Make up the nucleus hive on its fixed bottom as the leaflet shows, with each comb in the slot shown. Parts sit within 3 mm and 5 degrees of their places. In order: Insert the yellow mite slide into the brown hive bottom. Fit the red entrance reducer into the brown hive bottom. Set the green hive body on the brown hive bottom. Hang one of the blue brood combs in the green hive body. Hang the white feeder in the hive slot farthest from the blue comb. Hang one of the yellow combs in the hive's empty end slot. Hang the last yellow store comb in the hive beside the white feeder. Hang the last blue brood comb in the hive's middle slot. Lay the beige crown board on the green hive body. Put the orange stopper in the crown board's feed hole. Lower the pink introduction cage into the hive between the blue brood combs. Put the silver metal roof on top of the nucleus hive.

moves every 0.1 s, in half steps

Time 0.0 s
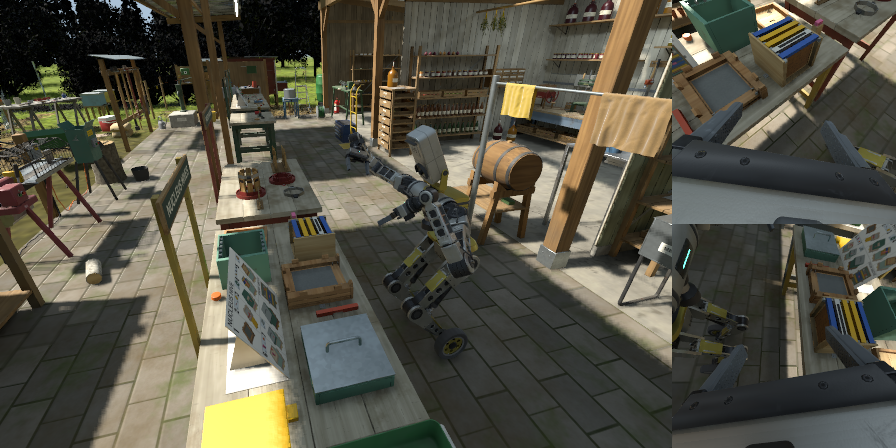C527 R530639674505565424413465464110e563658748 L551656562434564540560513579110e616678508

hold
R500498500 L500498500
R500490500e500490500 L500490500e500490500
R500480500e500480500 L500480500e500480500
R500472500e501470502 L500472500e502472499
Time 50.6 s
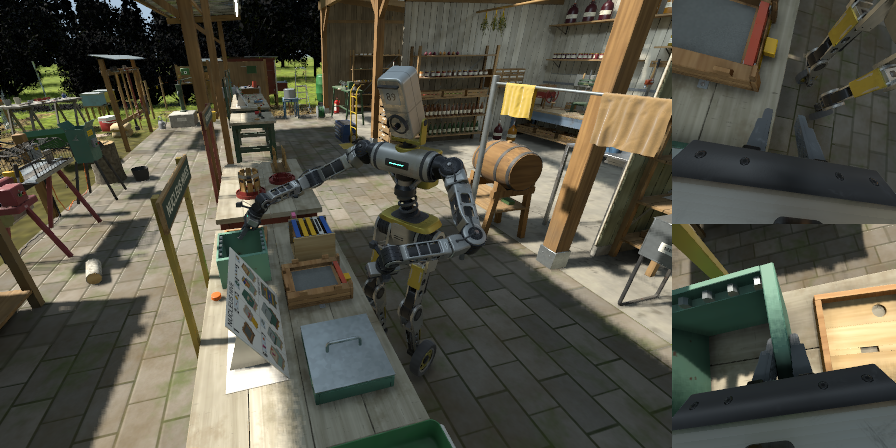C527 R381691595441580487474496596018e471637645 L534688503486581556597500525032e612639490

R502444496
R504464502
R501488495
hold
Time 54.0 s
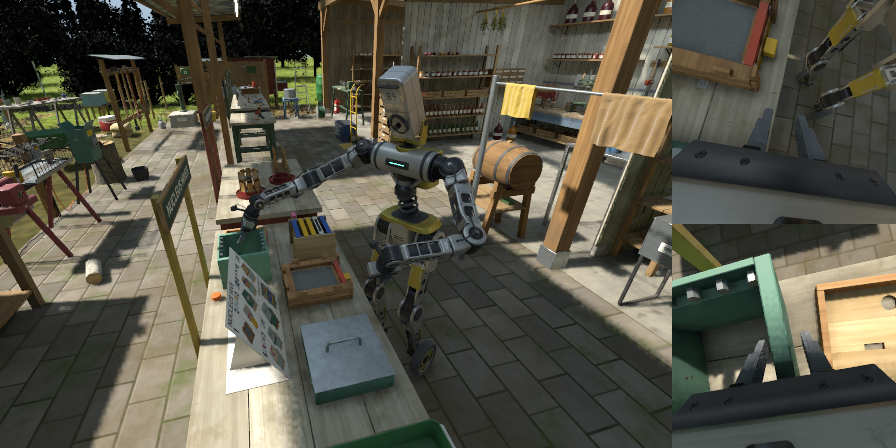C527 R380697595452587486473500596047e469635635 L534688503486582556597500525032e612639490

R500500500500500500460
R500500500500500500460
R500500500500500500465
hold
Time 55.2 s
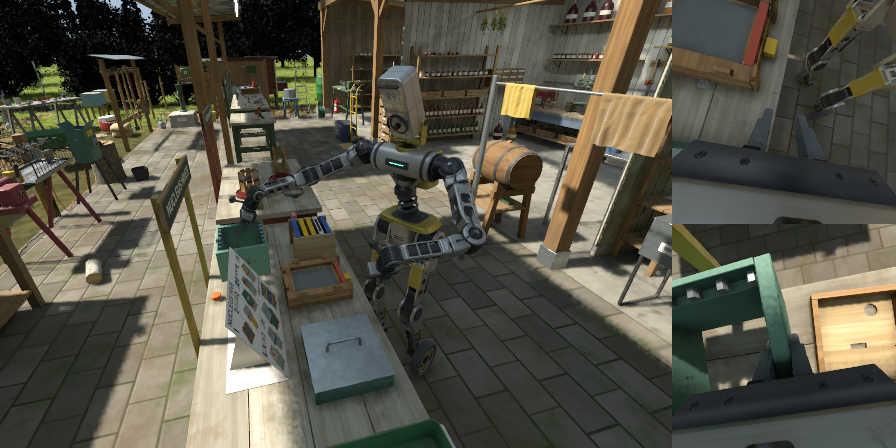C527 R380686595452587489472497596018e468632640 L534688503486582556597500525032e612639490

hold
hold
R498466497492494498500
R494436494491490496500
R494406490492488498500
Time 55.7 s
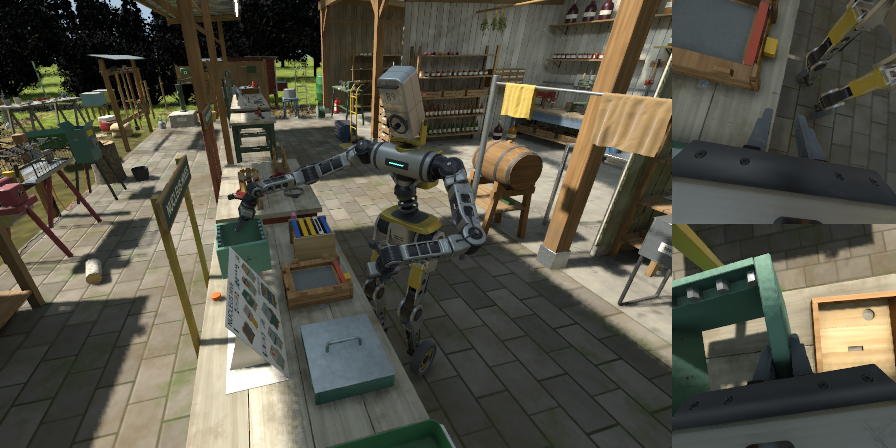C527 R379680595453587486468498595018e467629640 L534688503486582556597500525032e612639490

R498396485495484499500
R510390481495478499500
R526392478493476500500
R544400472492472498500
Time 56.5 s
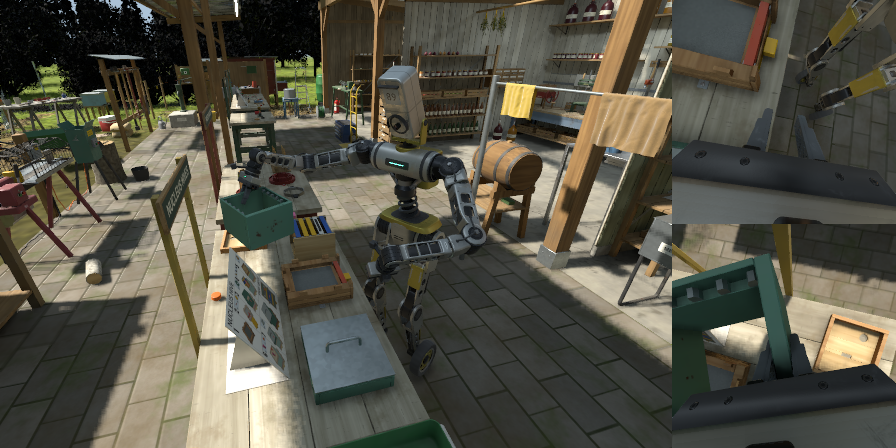C527 R395641584463587468433498574018e464618649 L534688503486581556597500525032e612639490

R597460453495464496500e502506508
R600474449494464494500
R599484447494464494500
R600496444496464493500
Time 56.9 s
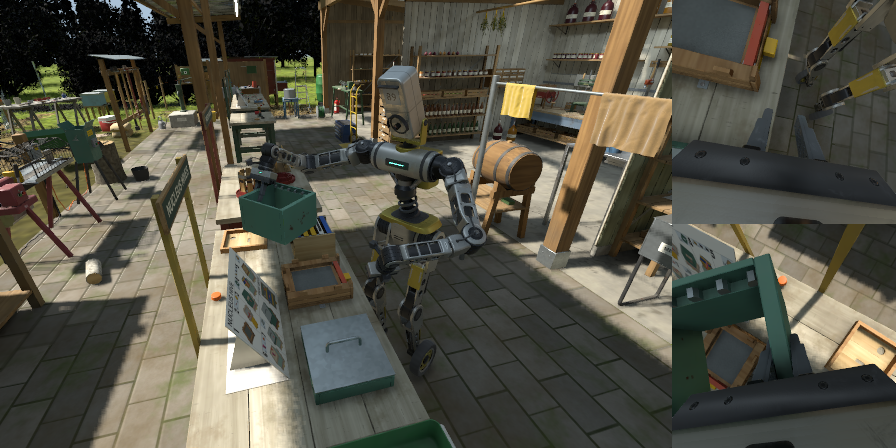C527 R416635573473587458415498552018e465620650 L534688503486581556597500525032e612639490

R598506441496464493500
R592516440496464493500
R587524438498464492500
R579532433498464492500
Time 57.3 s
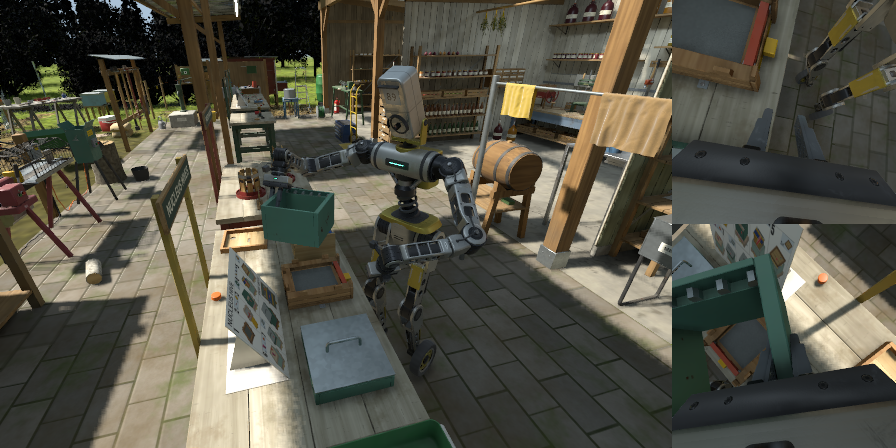C527 R436639560486587453404499527018e465624646 L534688503486582556597500525032e612639490

R571542431498464492500
R558550429498464492500
R548556428498466492500
R533562425499468494500
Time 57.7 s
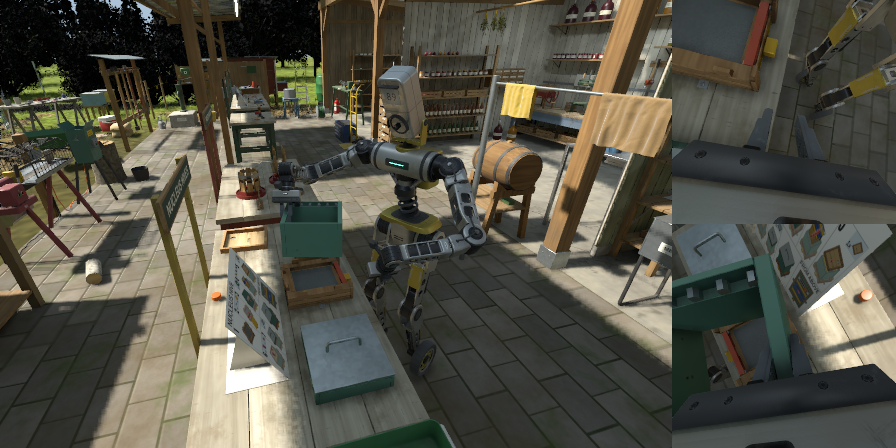C527 R448651544500587450400499499018e467630636 L534688503486582556597500525032e612639490

R518568427500470493500
R503570433500472493500
R493568444500478493500
R493556467500488493500
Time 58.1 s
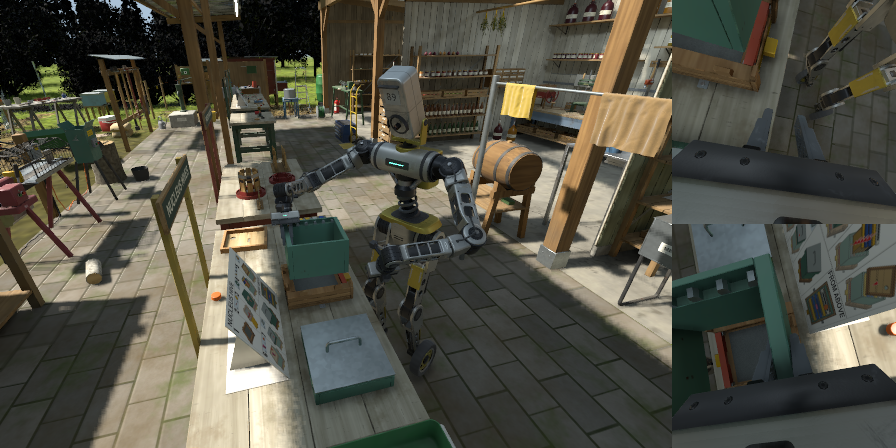C527 R449667528510586451403499477018e470634621 L534688503486582556597500525032e612639490

R498540489
R501518502
hold
hold
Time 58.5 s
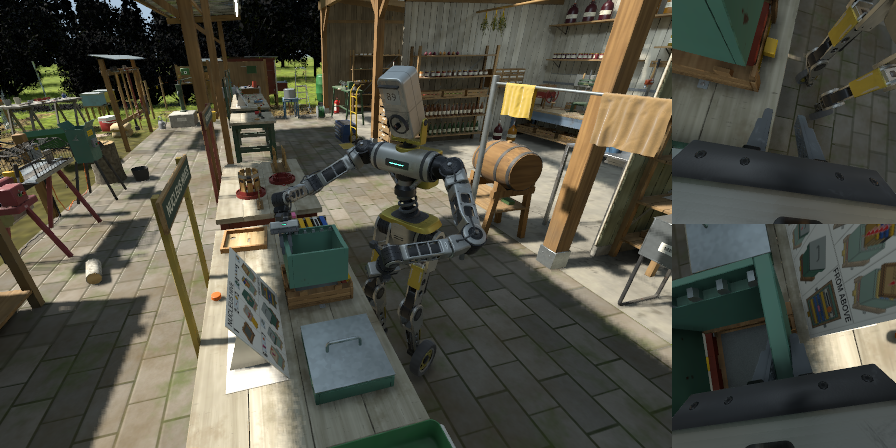C527 R449674527511586451403499476018e471636620 L534688503486582556597500525032e612639490

R504492502504500491500
hold
R502494503504500491500
hold
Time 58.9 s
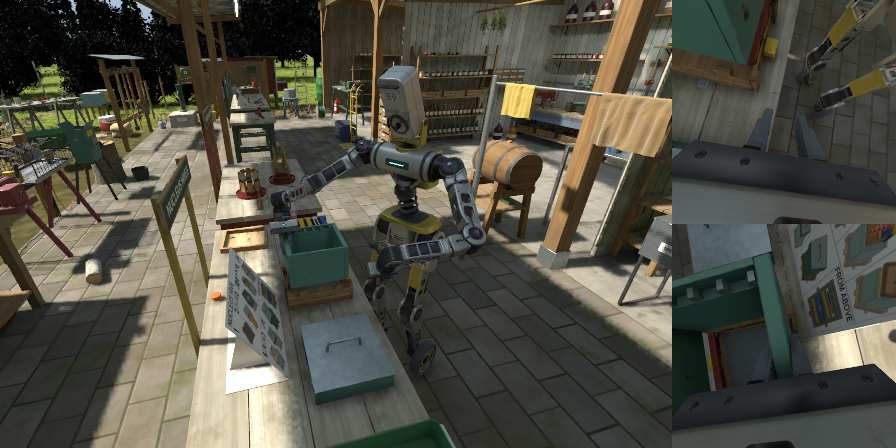C527 R449674527513587452403501476018e471635619 L534688503486581556597500525032e612639490

hold
hold
R504494502503500494500
R504496502
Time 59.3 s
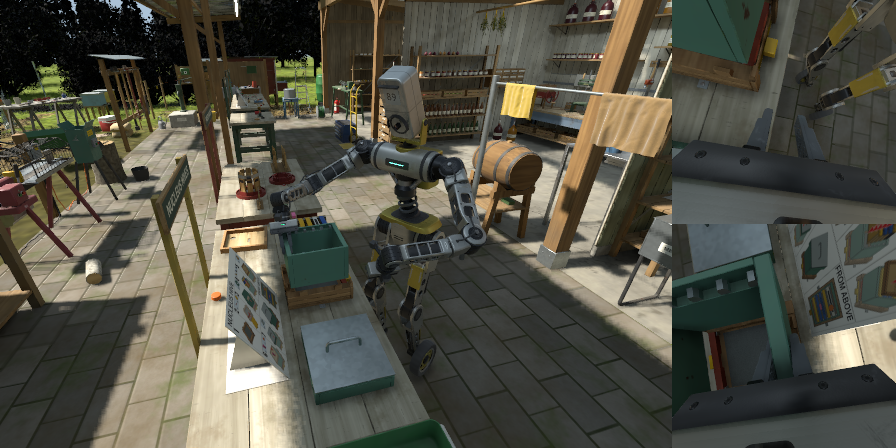C527 R449674527513587453403502476018e471635618 L534688503486581556597500525032e612639490

R503500501501500495500
R504506502501502497500
R504514502
R502518503501500495500
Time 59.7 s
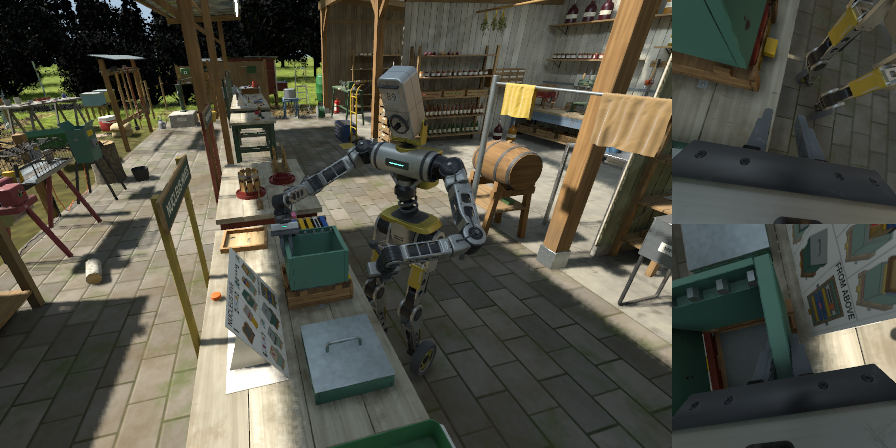C527 R449677527511587452403500477018e471636619 L534688503486581556597500525032e612639490

R502520503
R502520503
R504516502502500496500
R501508502
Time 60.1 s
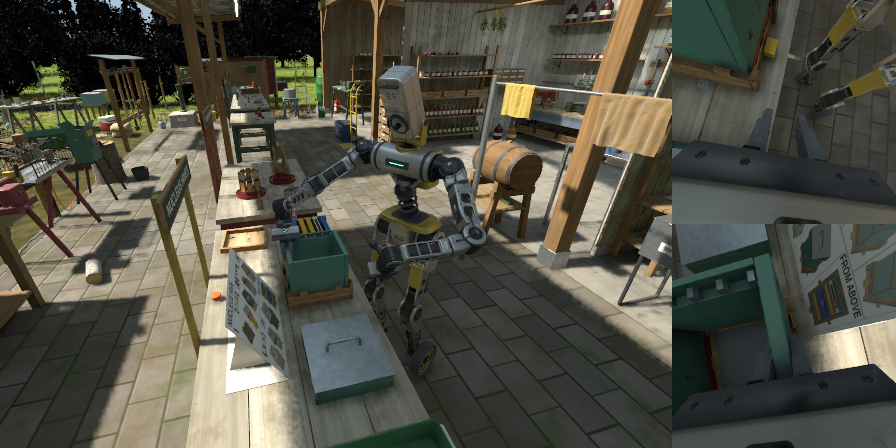C527 R449681527511587452403500476018e472638619 L534688503486582556597500525032e612639490

R501502502
hold
hold
L499482514500498500494
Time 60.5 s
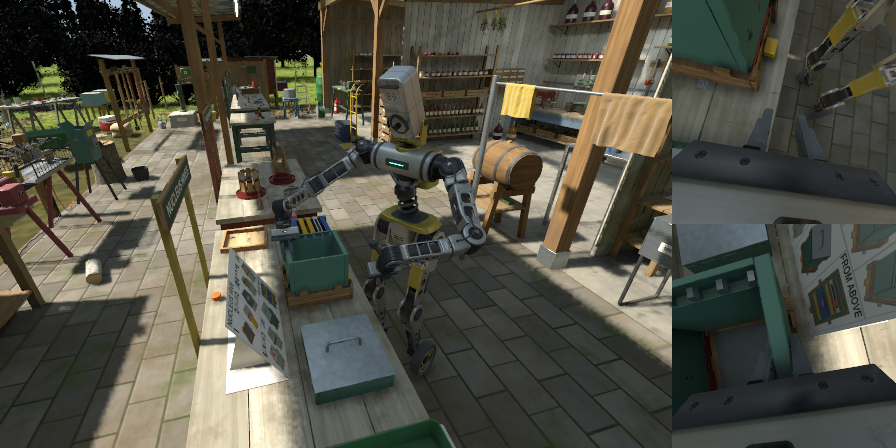C527 R449682527512587452403500476018e472638619 L534688503486582556597500525032e612639490

R503502501500500504514 L495462531500494500500
L488448544500490500500
R501500502 L483440554500490500500
R498482504 L478438561500490500500
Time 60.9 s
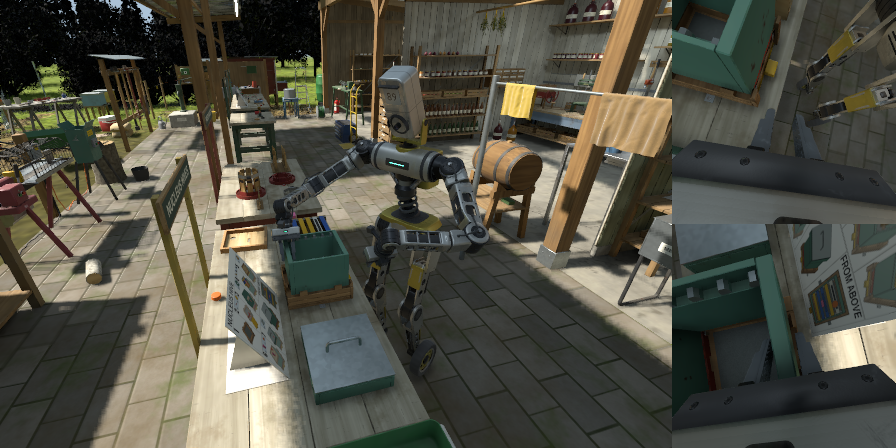C527 R449681527510587452403498476032e472638619 L531676514482582555595500532026e613638489

R499460505e494492501 L471440565500490500500
R499444505501500497500 L463444568500488500500
R497438506 L459452568500488500500
R494436510501500497500 L452464565500486500500
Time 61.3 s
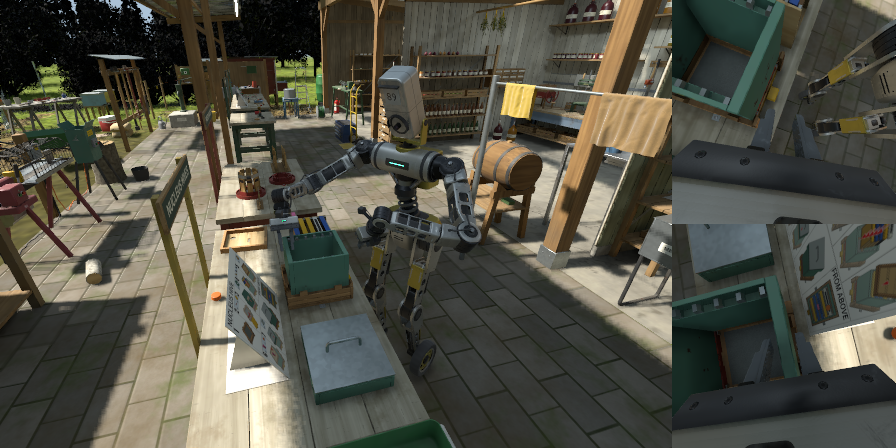C527 R449669528511587452403500476032e470635620 L523665529477582552592500540026e606637489

R490436515501500497500 L451476559499484498500
R478436529 L458488543500486500500
R465432543 L468496528500490500500
R460428546 L485500514500494500500
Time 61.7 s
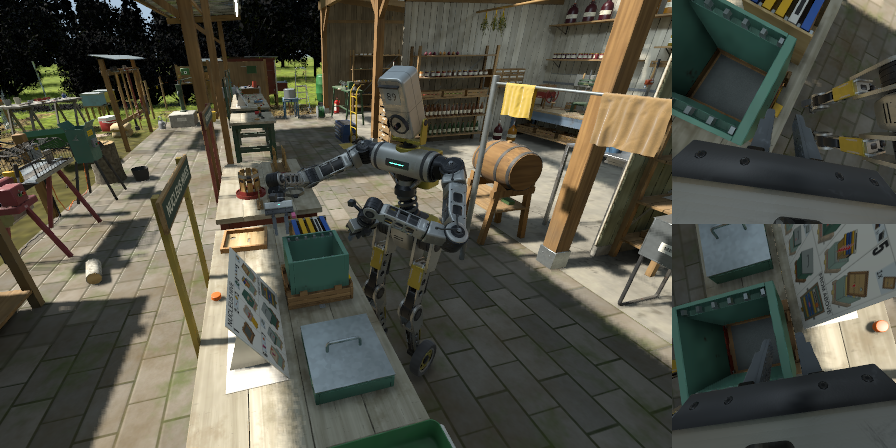C527 R443654536512587452403501476032e467629623 L515663537473583550588500548026e597638491

R460426542 L496500505
R461428537
R464432533502500499500
R470448524
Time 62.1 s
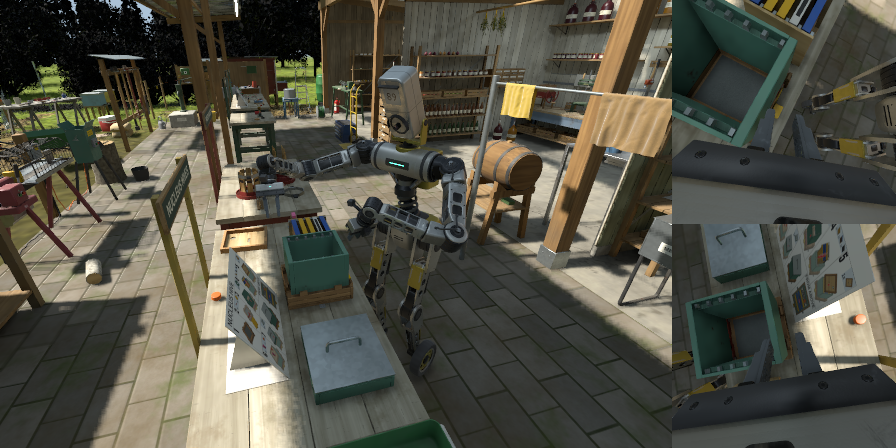C527 R435639543512587453403501476032e464620626 L515663537473582549587500549026e596638491

R481464516
R491482508
hold
hold
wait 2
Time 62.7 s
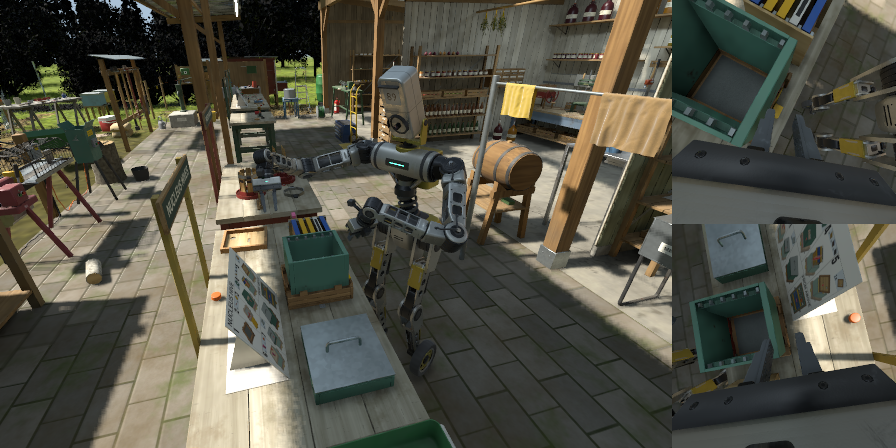C527 R433635545513587453403501476032e463617625 L515663537473582550587500549026e596638491

hold
R502502499
hold
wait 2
B500500497
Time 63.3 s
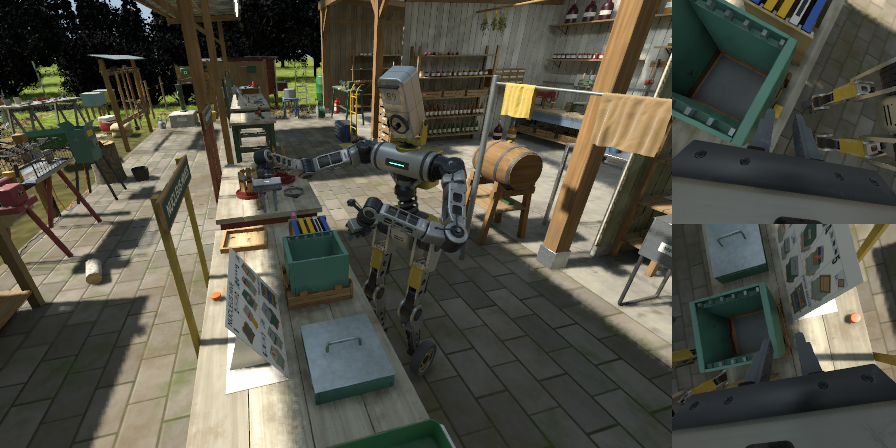C527 R433636545513587453403501476032e463617625 L515663537473582550587500549026e596638491

B501500486
B503500472
R498500504 L498500501 B505500458
B506500446
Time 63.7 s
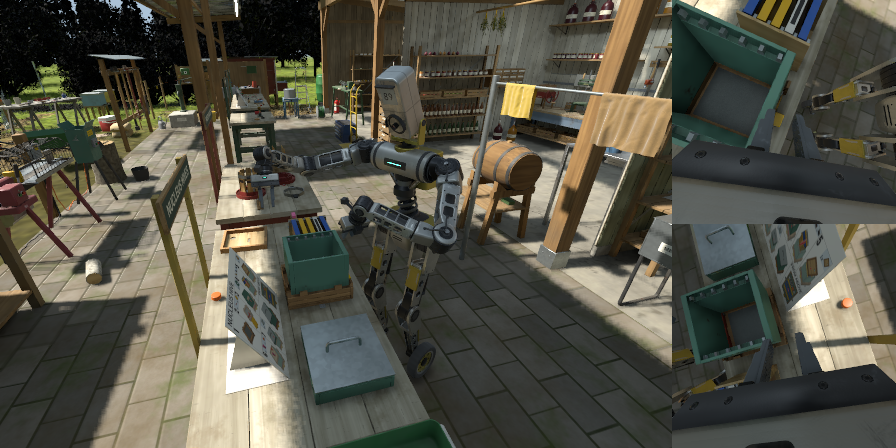C527 R427636559508587452401501486032e464617634 L507663543478582552592500540026e587638490

R499500503 L498500501 B506500437
R499500503 B507499431
L499500503 B507499428
B507499428
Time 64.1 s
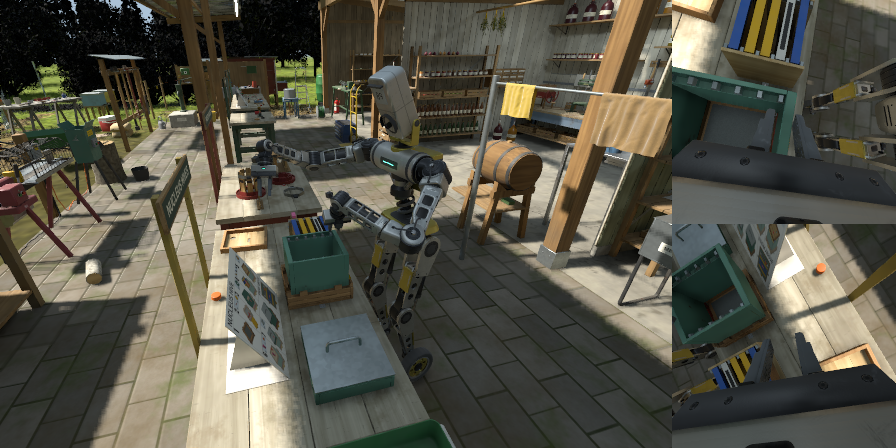C527 R419636592497587451400501507032e471617656 L494663559489582556598500519026e561638490

B507500432
B506500439
B505500449
B504500461
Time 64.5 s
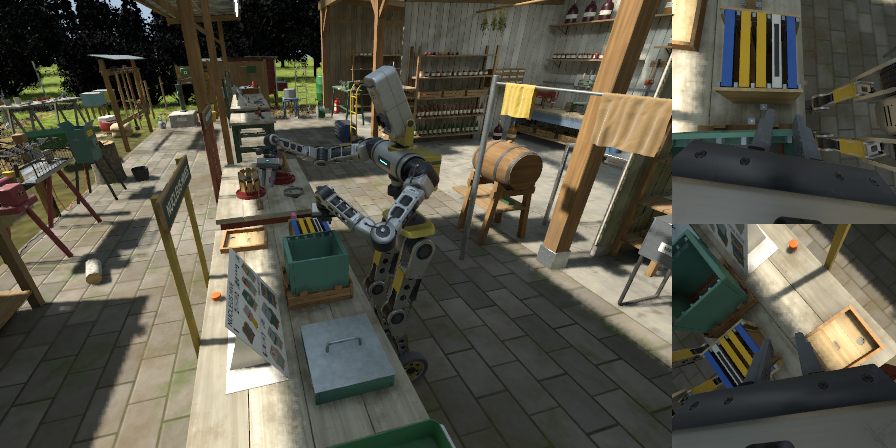C527 R418636619489587452403501525032e481617674 L486663574499583556600500502026e538638494

R501500497 L501498497 B503500475
B501500489
R500500496 L501500497
hold
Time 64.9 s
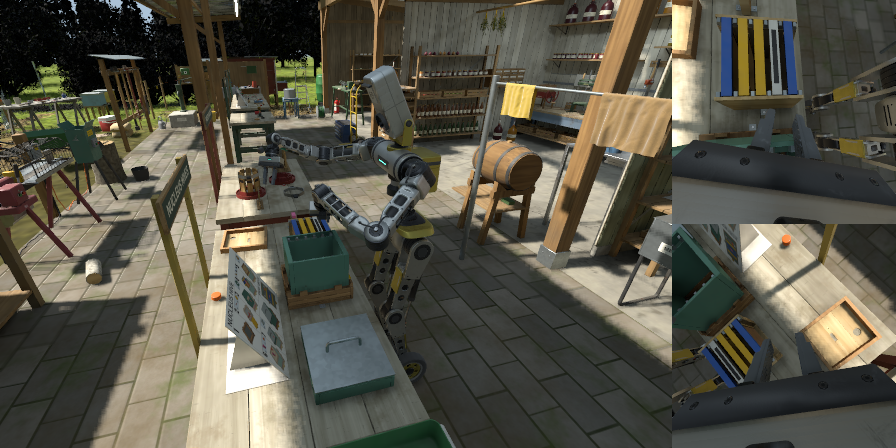C527 R418636623487587453404501528032e484617678 L485663576501582557600500499026e533638496

hold
hold
hold
hold
L497500527500492500500
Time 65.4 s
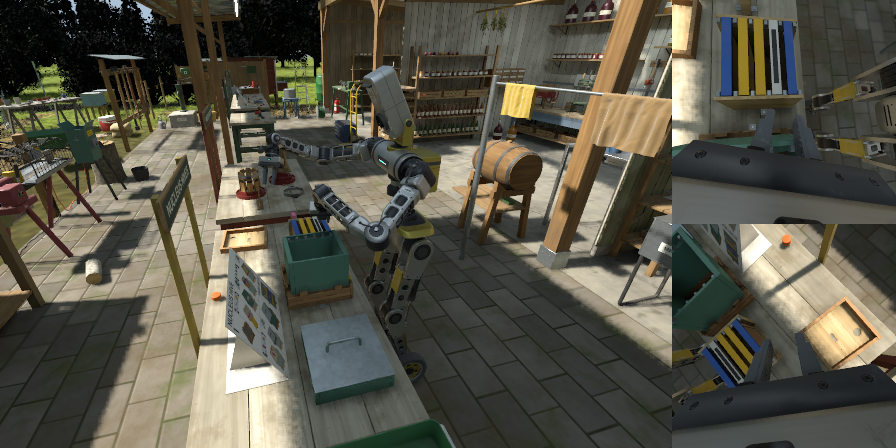C527 R418636623487587453404501528032e484617678 L485663576500582557600500500026e533638496

L495504556500486500500
L497516578498482501500
L498530592498480501500
L500540595500482500500
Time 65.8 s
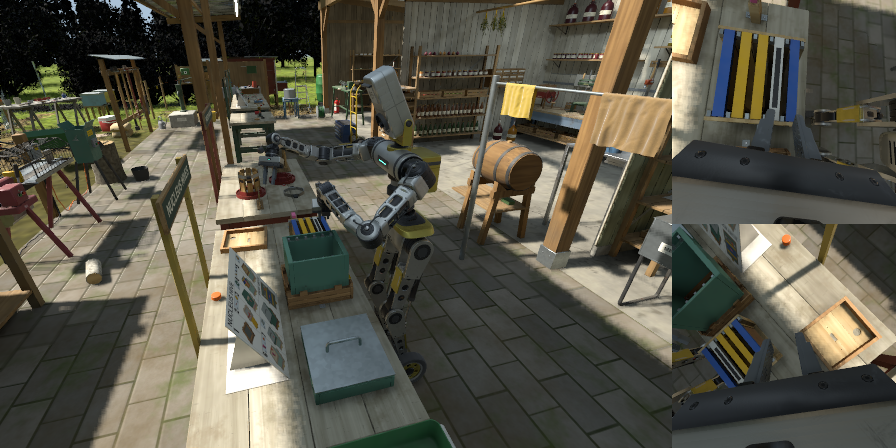C527 R418636623487587453404501528032e484617678 L484667595493583555599500513026e528641505

L500548592500486500500
L502556587500488500500
L503556577500488500500
L503546556500490500500
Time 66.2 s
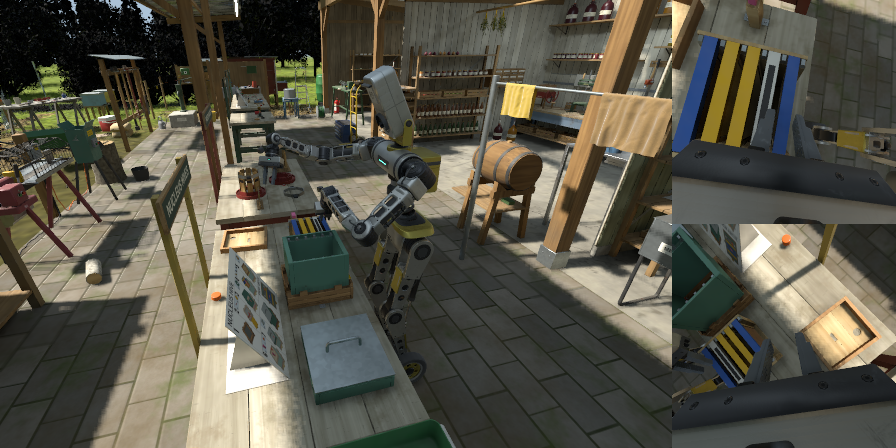C527 R418636623487587453404501528032e484617678 L485679612488583554598499522026e525647519

L501534537500494500500
L501518518
L500506504
hold
hold
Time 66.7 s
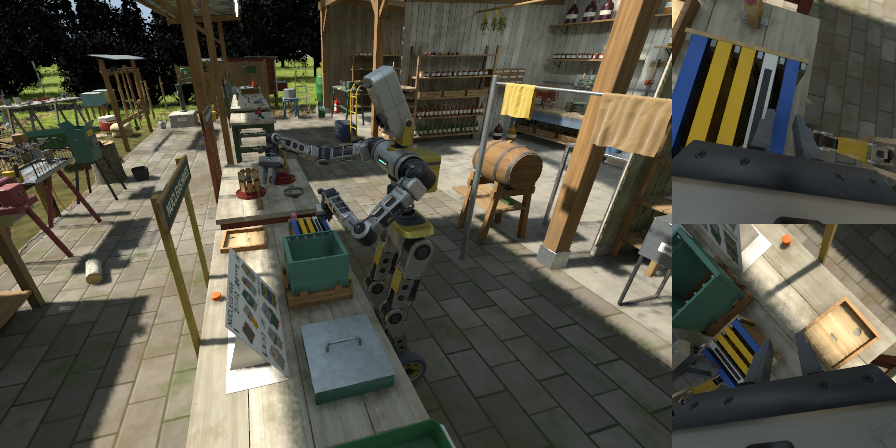C527 R418636623487587453404501528032e484617678 L485682616487583554597499524026e525650523

hold
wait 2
L499512503
L499524505
L500528507
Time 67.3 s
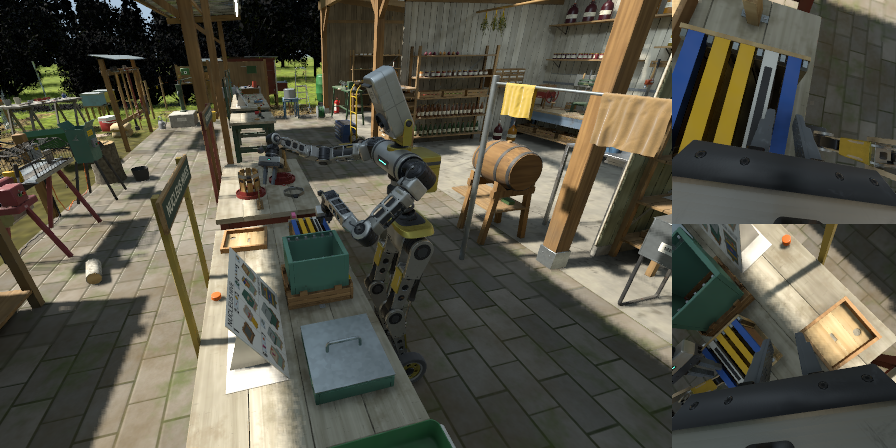C527 R418636623487587453404501528032e484617678 L484686617487583554597499524026e525650524

L499526505
L499522505
L499516505
L499510503
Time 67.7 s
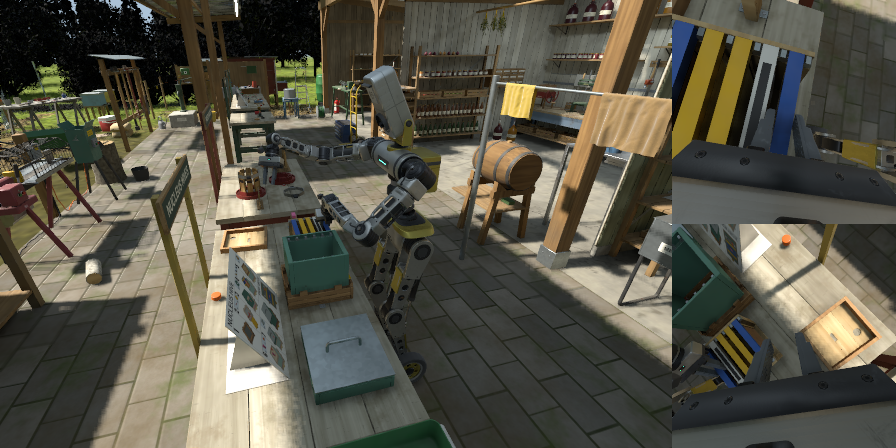C527 R418636623487587453404501528032e484617678 L484690618487583554597499524026e526652525

hold
hold
L500500500500498500474
hold
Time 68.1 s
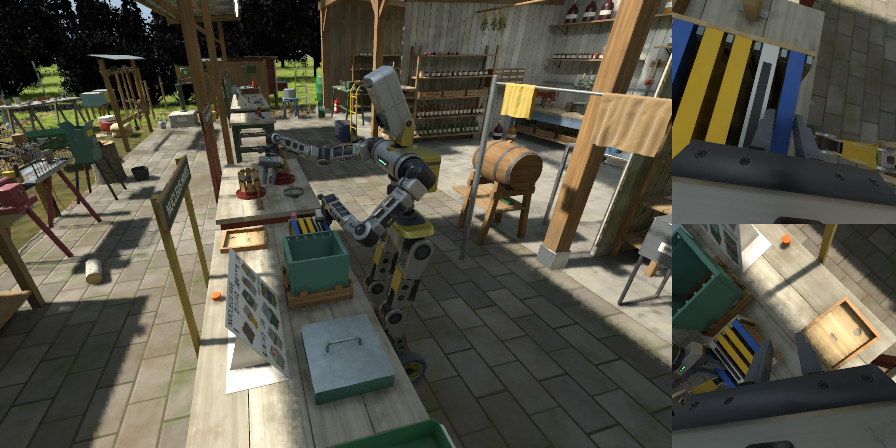C527 R418636623487587453404501528032e484617678 L484690618487583554597499525021e526652525

hold
hold
L499496498
L499482498
L500462500
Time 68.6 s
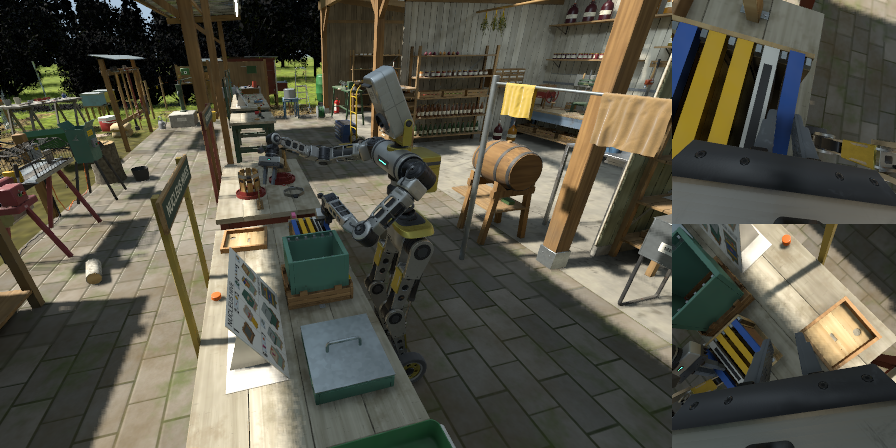C527 R418636623487587453404501528032e484617678 L484688618487583554597499525021e526651525

L501440502
L501424502
L500416500
L500412500e475472508
